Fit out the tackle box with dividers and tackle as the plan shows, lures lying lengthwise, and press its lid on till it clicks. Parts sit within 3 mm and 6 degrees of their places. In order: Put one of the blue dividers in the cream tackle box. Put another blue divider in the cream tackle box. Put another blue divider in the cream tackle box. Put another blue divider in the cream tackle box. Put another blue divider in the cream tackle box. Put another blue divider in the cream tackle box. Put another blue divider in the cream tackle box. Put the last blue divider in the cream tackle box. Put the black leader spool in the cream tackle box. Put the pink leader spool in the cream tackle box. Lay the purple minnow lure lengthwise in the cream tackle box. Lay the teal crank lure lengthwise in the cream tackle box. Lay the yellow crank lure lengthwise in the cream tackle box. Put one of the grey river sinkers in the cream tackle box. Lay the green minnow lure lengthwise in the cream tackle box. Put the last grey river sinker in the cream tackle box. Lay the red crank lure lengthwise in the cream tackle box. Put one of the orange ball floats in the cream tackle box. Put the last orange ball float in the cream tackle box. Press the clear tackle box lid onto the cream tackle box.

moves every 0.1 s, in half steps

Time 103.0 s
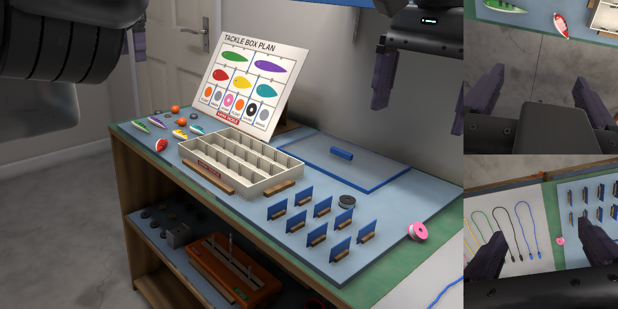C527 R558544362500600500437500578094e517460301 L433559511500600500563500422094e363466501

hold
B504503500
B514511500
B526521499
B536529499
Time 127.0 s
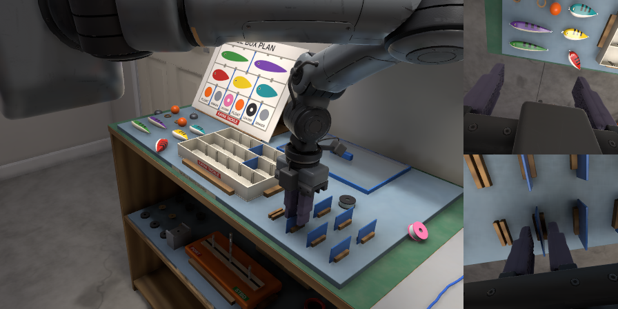C527 R534618412500600500563500422022e551511351 L441559541500600500562500422094e370466532

R500512500
hold
R500502500
hold
hold
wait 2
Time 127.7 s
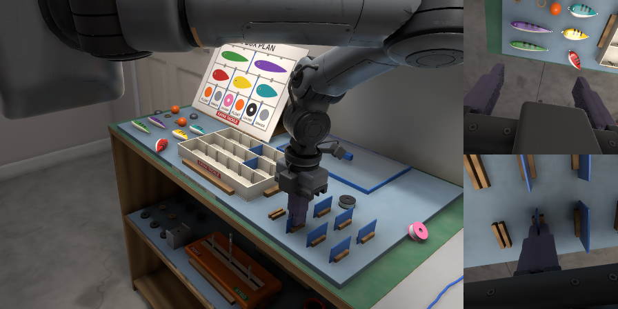C527 R534620412500600500563500422001e551512352 L441559541500600500562500422094e370466532

R500486500
R500468500
R500448502
R496440509
R483452536502500498500e504470530
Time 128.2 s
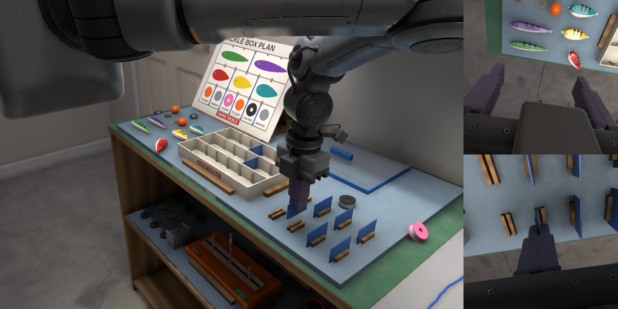C527 R534610412500600500563500422001e551507350 L441559541500600500562500422094e370466532

R469470564
R459486587502500498500
R455498594503500497500
R452502598503500497500
R452502598503500497500e486500616
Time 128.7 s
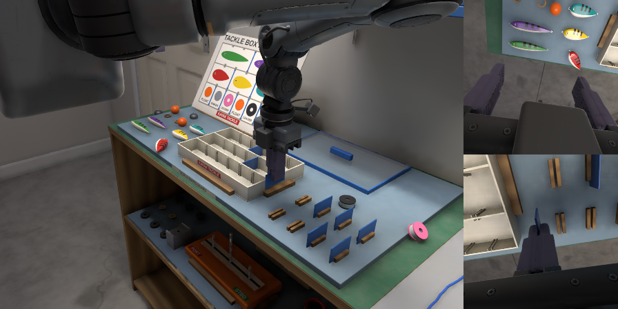C527 R523606435503600502563500422001e552505376 L441559541500600500562500422094e370466532

R452502598503500497500e477498613
R454500598503500497500
R454500598503500497500
R454502598503500495500
R452502598503500495500
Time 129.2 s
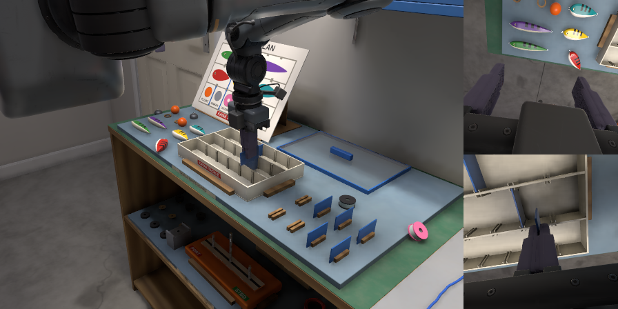C527 R510607462506600505563500422001e544506405 L441559541500600500562500422094e370466532

R451502596503500497500
R454502592503500497500
R461500584503498497500e445500569
R471500564503498497500
R480500541
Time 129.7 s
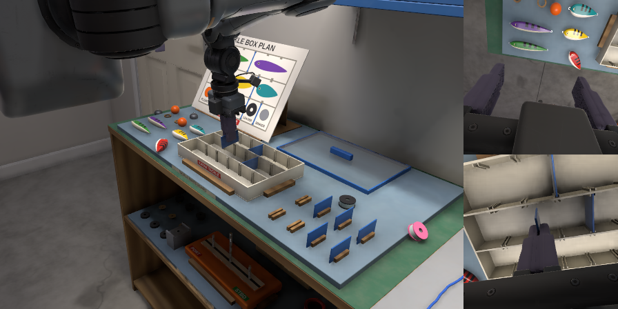C527 R499607486509599507563500423001e530508426 L441559542500600500562500422094e370466532

R489500523
R494500511
R499500504502500500500
hold
hold
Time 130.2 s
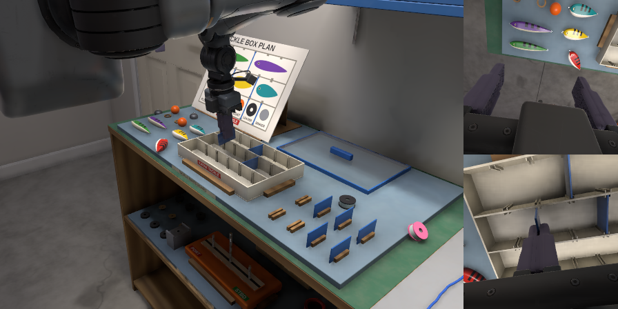C527 R497607489509599508563500422001e527509428 L441559541500600500562500422094e370466532

hold
R500510498
R500518498
R497516497
R495508497
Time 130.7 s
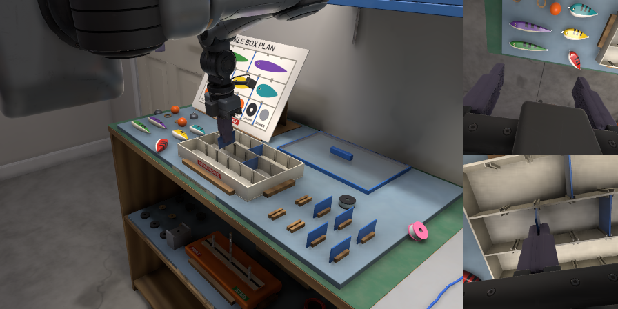C527 R497610489509599508563500423001e527510428 L441559541500600500562500422094e370466532

R498506498497500505500
R500506500494500510500
R500508502492500510500
R500510502492500510500
R502518502493500508500
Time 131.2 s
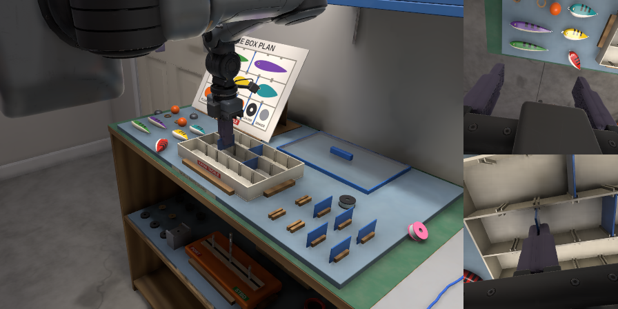C527 R497612489502600502563500423001e527512428 L441559541500600500562500422094e370466532

R502524502
R500528500498500502500
R500528500
R502522500
R500512500
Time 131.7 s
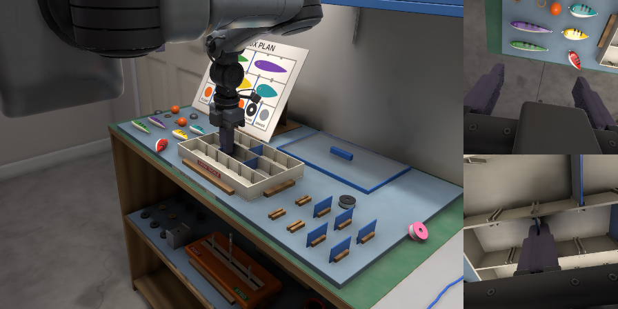C527 R497618489500600501563500422001e526517429 L441559541500600500562500422094e370466532

R500506500
hold
hold
R500500500
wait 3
R500500500500500500511
hold
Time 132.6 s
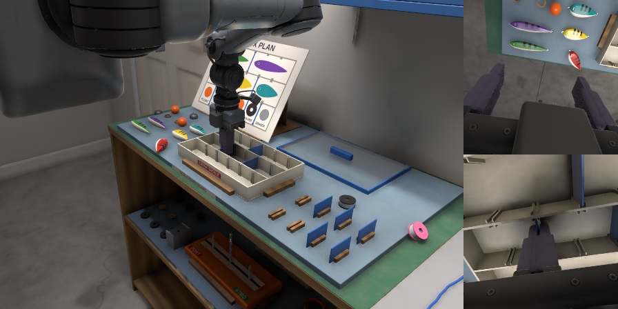C527 R497619489500600501563501422001e526517429 L441559541500600500562500422094e370466532

hold
hold
R500496500
R500484500
R502468498
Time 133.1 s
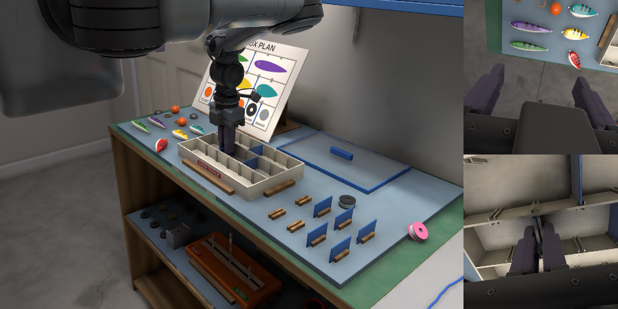C527 R497617489500600501563501422012e526516429 L441559541500600500562500422094e370466532

R506454490
R520454477
R541474454
R557494434500500498510
R565504423
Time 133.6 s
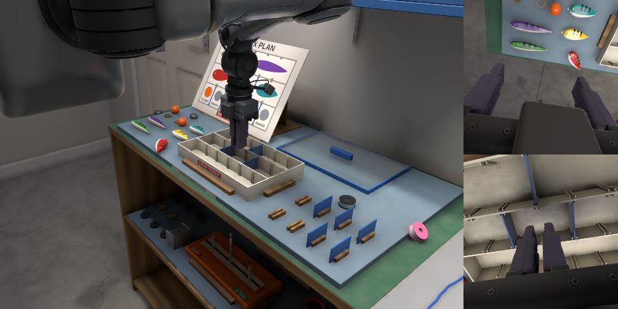C527 R507609477501600501563500423012e535511419 L441559541500600500562500422094e370466532

R565504421
R567504422e546490420
R567504422e540488420
R567504422498500502500e535492417
R567504420e530494414
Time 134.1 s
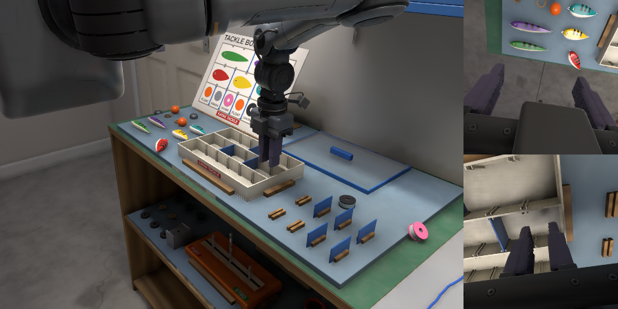C527 R525610455500600500563500422022e548508396 L441559541500600500562500422094e370466532

R565506423e525490417
R565504423e520492414
R567504422e514494415
R565506421
R561502430
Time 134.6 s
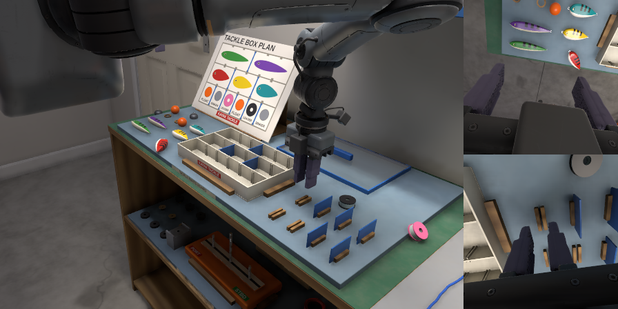C527 R543612434500600500563500423022e553506372 L441559541500600500562500422094e370466532

R551504442
R536502459
R521502475
R511502485
R505500493
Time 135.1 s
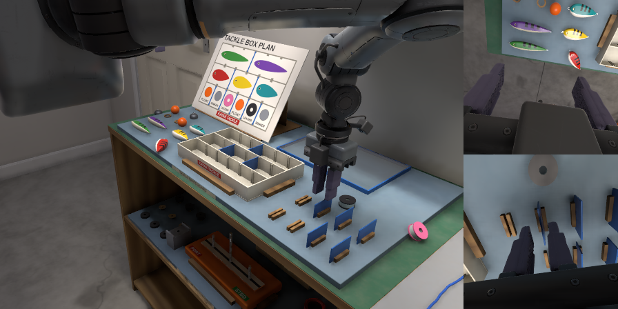C527 R551612425500600500563500423022e552507361 L441559541500600500562500422094e370466532

hold
hold
R500514500
R502526500
R500532500
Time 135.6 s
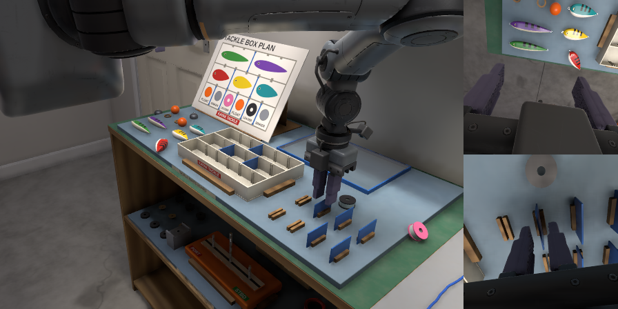C527 R551615425500600500563500423022e553508361 L441559541500600500562500422094e370466532

R500530500500500500478
R500522500
R500514500
hold
hold
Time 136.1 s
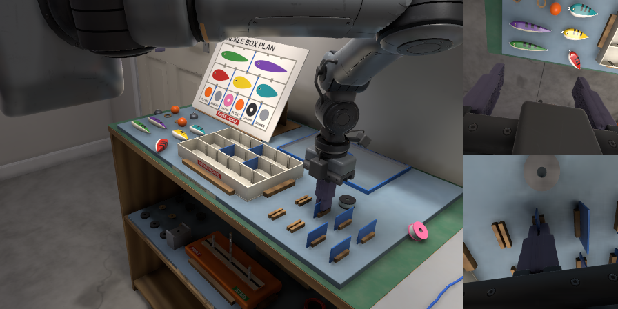C527 R551620425500600500563500423001e553511363 L441559541500600500562500422094e370466532

hold
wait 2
R500486500
R500468500
R498448502
R491440506500500498500e498464492
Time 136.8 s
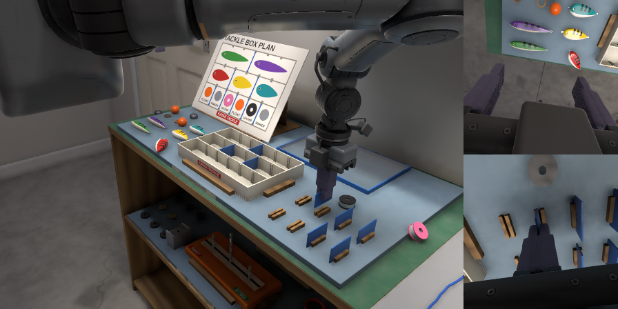C527 R550611425500600500563500422001e552508361 L441559541500600500562500422094e370466532

R467450519502500498500e498470511
R440470535503500497500e499484533
R420488548503500495500
R411498554505500493500
R406504555505500495500
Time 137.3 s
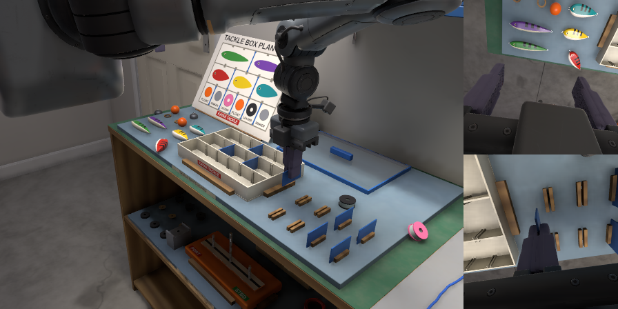C527 R531606437505600504563500423001e552504371 L441559541500600500562500422094e370466532

R406504555505500495500
R411504554505500495500e482504596
R419502550505500495500
R440502535
R460502521502500500500
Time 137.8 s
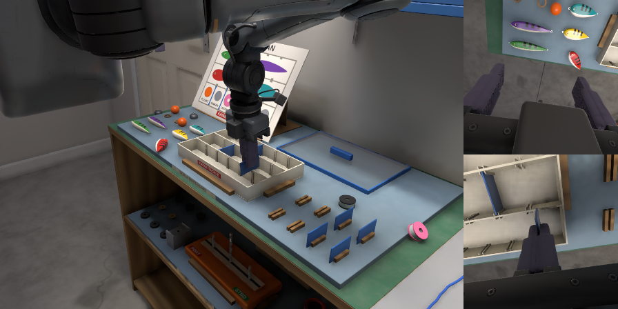C527 R511607449509599507563500422001e548506394 L441559542500600500562500422094e370466532

R478500513
R489500506
hold
hold
hold
R500510500
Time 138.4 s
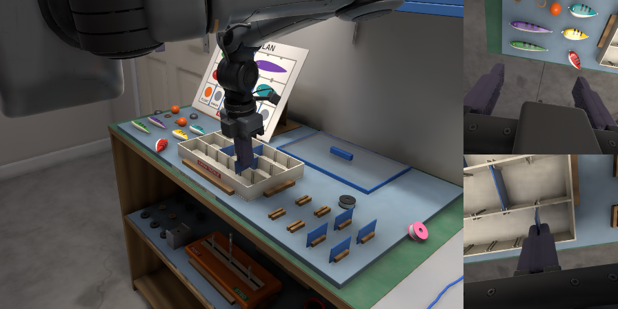C527 R508607451509599508563500422001e547506397 L441559541500600500562500422094e370466532

R498518498500498500500
R495516497
R496510499500500502500
R498506500497500505500
R500506500492500510500
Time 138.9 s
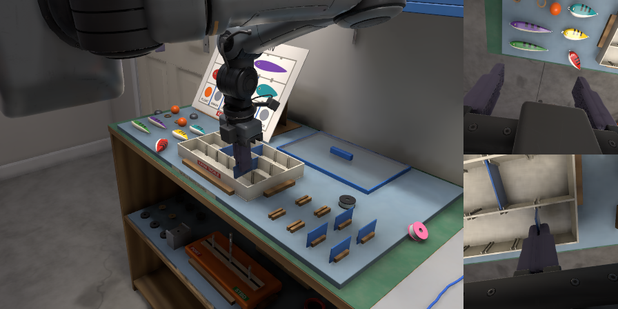C527 R507610450507600507564501423001e547509398 L441559541500600500562500422094e370466532

R500508500490500510500
R500512500492500510500
R500518500495500507500
R502524500497500505500
R502528500
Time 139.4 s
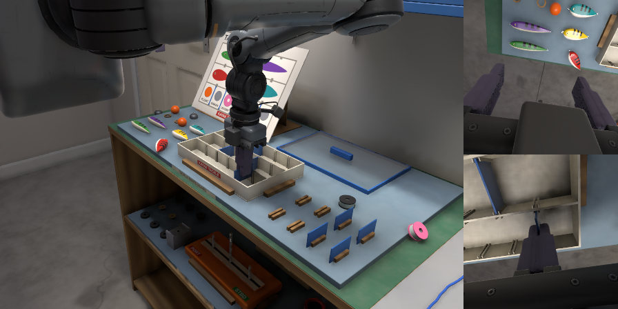C527 R508615451499600500564501423001e547512398 L441559541500600500562500422094e370466532

R500528500
R500520500
R500512502
R500506500
R500504500
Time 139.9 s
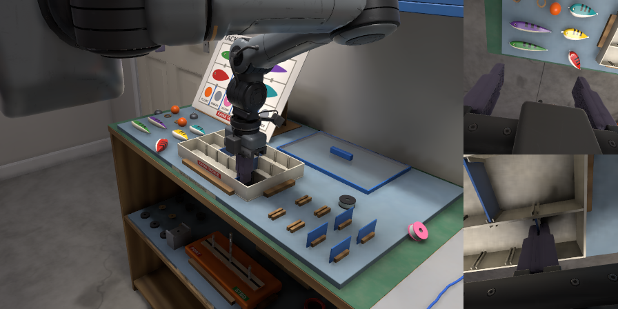C527 R508619451499600500564501423001e547515398 L441559541500600500562500422094e370466532

hold
hold
R500500500
hold
hold
hold
R500500500500500500511
R500502500
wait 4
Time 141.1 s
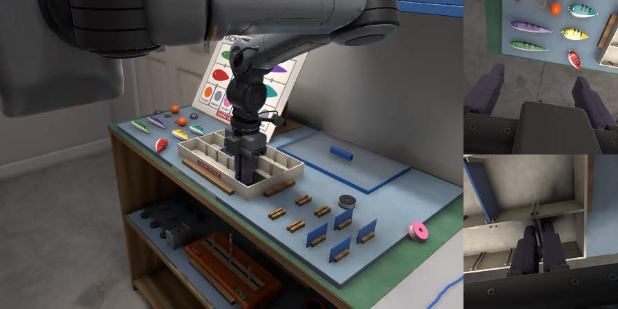C527 R508619451499600500564501423012e547515398 L441559541500600500562500422094e370466532

R500494500
R500482500
R502468498
R507454492
R518456478
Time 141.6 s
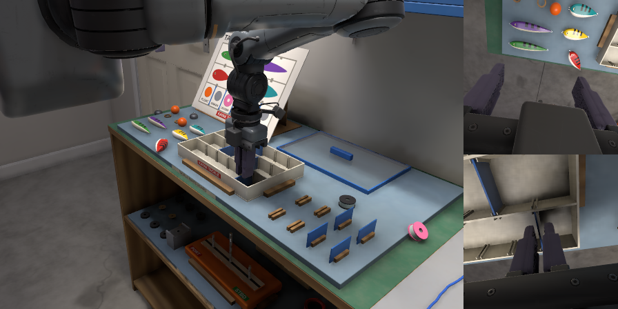C527 R508614450499600500564501423012e548511396 L441559541500600500562500422094e370466532

R536476449
R550496428498500500510
R558504418e519494406
R560506417e513488401
R560506416e506496396
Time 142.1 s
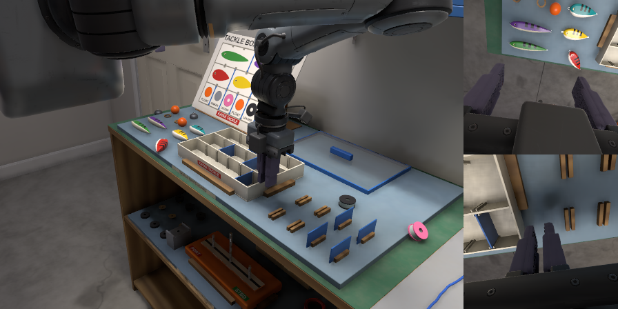C527 R522610431499600500564500423016e552507373 L441559541500600500562500422094e370466532

R560506416e500502394
R558506416500502498500e493502393
R558506420e487500401
R553506425e482502408
R546504437e481502422
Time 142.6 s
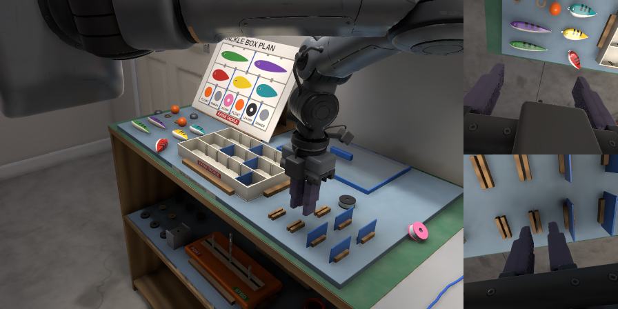C527 R536611410500600500563500422022e550508345 L441559541500600500562500422094e370466532

R533504454500500500500e484500446
R521504473
R509502486
R505500493
hold
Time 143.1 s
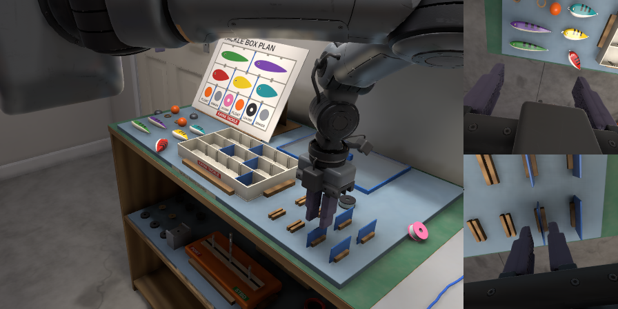C527 R543612401500600500563500422022e547508336 L441559541500600500562500422094e370465532

hold
hold
R500514500
R500526500
R498532500
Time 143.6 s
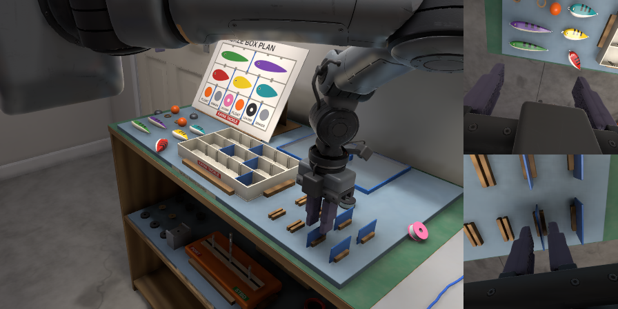C527 R543616401500600500563500422022e547509337 L441559541500600500562500422094e371465532

R498530500500500500478
R500522500
R502512500
R500506500
hold
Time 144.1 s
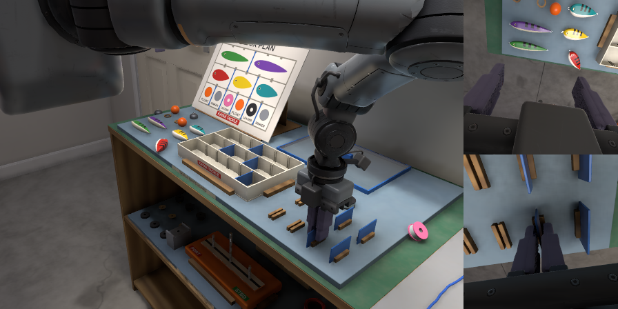C527 R543620401500600500563500422003e548512339 L441559541500600500562500422094e371465532

hold
hold
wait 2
R500484500
R500468500
R498450502
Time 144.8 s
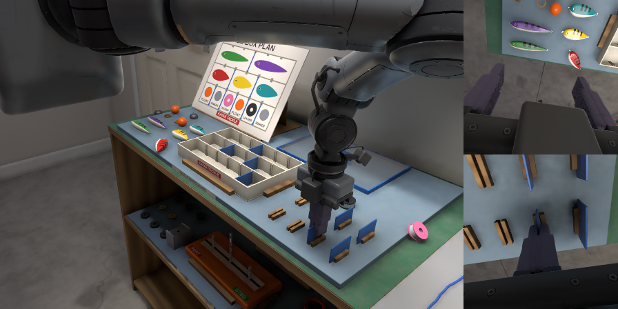C527 R543617401500600500563500422001e547510338 L441559541500600500562500422094e371465532

R493440508
R478450531502500498500
R459470556
R445488577502500498500
R439498585503500495500
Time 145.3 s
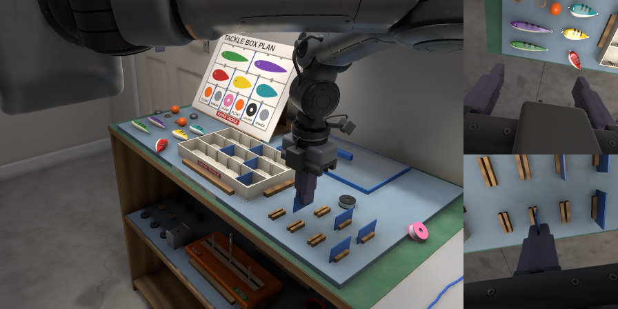C527 R535606412502600501563500422001e550507347 L441559541500600500562500422094e371465532

R437502585503500495500
R437504587503500497500e508502615
R437502589505500497500e500500615
R437500587e490504617
R437502587503500497500e481506619
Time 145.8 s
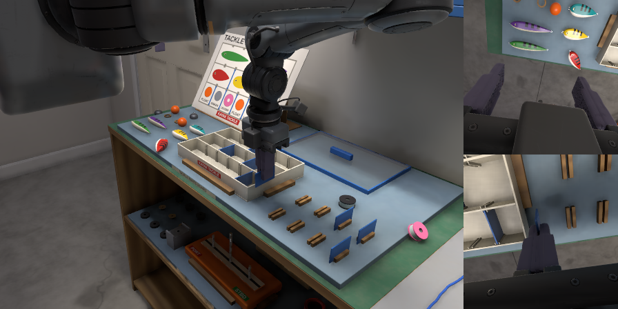C527 R519606434506600504563500422001e552507379 L441559541500600500562500422094e371465532

R437504585503500495500
R440502583505500495500
R445502575e458484599
R460500554502500498500e463476575
R475498536e477488544
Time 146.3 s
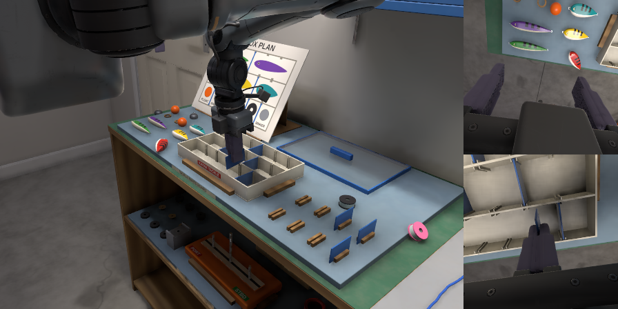C527 R502607458510599507563499422001e543506407 L441559542500600500562500422094e370466532

R486500519502500500500
R494502510
hold
hold
hold
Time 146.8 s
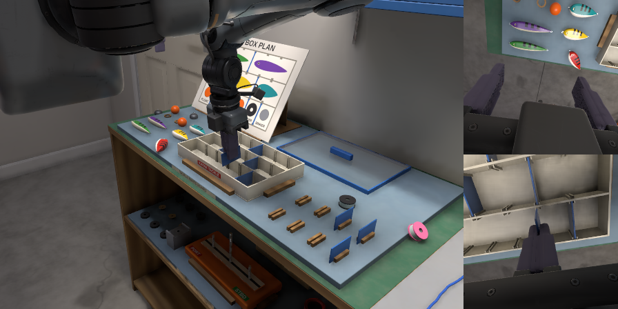C527 R500607460510599508563500422001e541506410 L441559541500600500562500422094e371465532

R498508500500498502500
R498516498498496502500
R497516497
R497510497498500502500
R498508498497500505500
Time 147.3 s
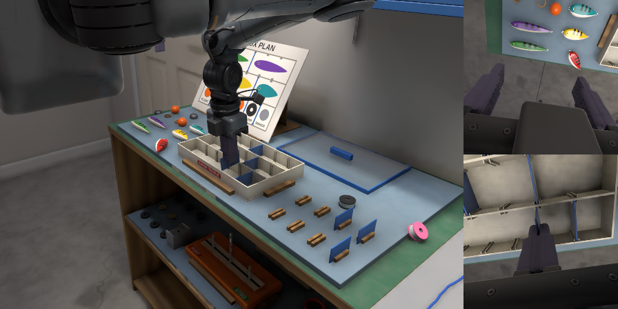C527 R500610460508599507564500423001e541508410 L441559541500600500562500422094e371465532

R500508500494500510500
R500508500490500512500
R500510500492500510500
R500518500493500508500
R500526500
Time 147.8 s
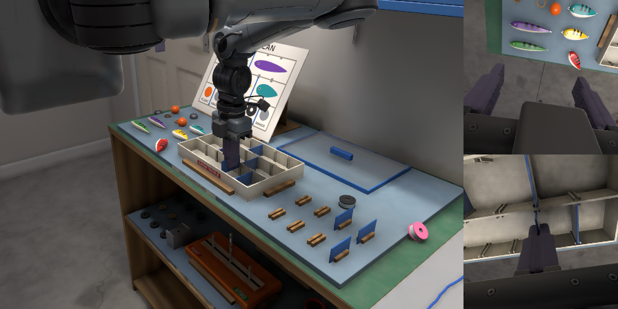C527 R500613460499600500564501423001e542511409 L441559541500600500562500422094e371465532

R500530500
R500528500
R500520500
R500512500
R500506500
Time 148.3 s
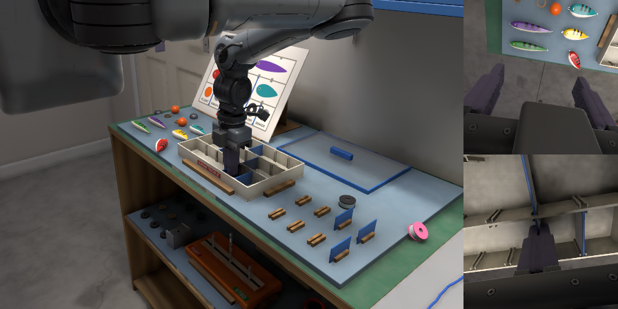C527 R500619460499600500564501423001e541515410 L441559541500600500562500422094e371465532

hold
hold
R500500500
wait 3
R500500500500500500511
hold
R500502500
hold
R500494500
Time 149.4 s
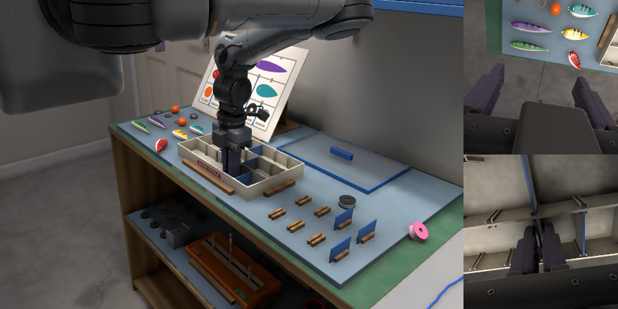C527 R500620460499600500564500423012e541515410 L441559541500600500562500422094e371465532

R500480500
R503466497
R509452494
R523454483
R549476463
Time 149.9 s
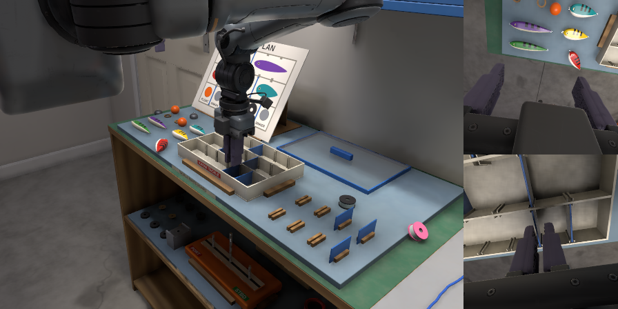C527 R503610458499600500564501423012e544509406 L441559542500600500562500422094e370465532

R572494446498500500510
R581502438
R583506437500500500500e528486412
R584506435
R584504435
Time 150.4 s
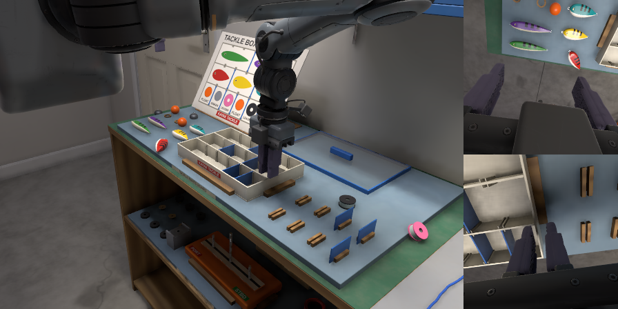C527 R524610442499600500564501423023e551506383 L441559541500600500562500422094e371465533

R584506435
R585504437500502498500
R585504437
R581504440e498494427
R575506441e495496440
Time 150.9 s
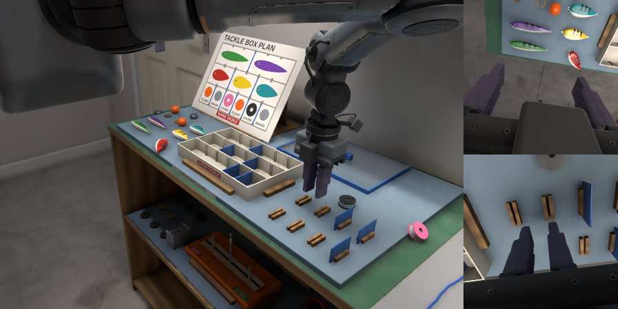C527 R547611424500600500563500423022e552505360 L441559541500600500562500422094e371465533

R567504449
R548502465e496508462
R528502480e498516470
R516502488e499510484
R507500494
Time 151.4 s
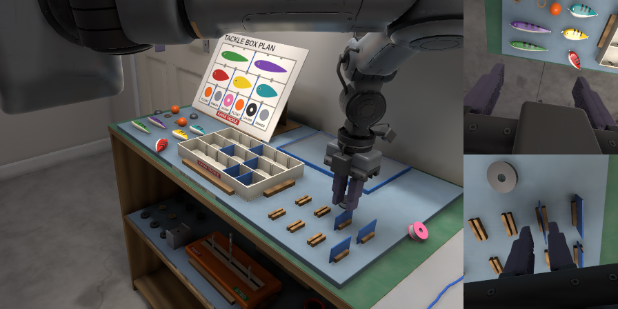C527 R559612415500600500563500423022e551507351 L441559541500600500562500422094e371465533

R504500499
R500500500502500500500
hold
hold
R500514500
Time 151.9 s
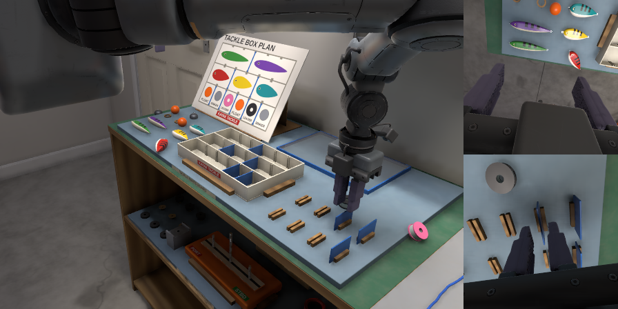C527 R559612414500600501563500423022e551507350 L441559541500600500562500422094e371465532

R500528500
R498534498
R498530500500500498478
R500522500
R500512500500500500500
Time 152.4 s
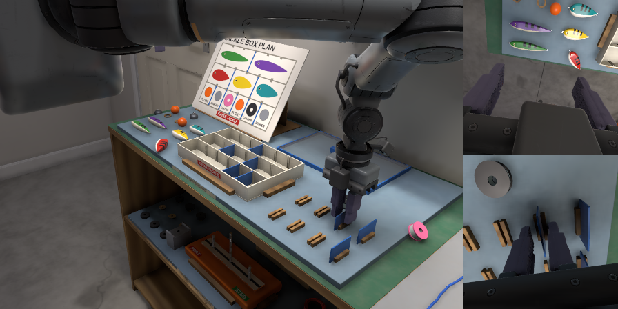C527 R559620414501600500563500423022e551511352 L441559541500600500562500422094e371465532

hold
R500502500
hold
hold
hold
hold
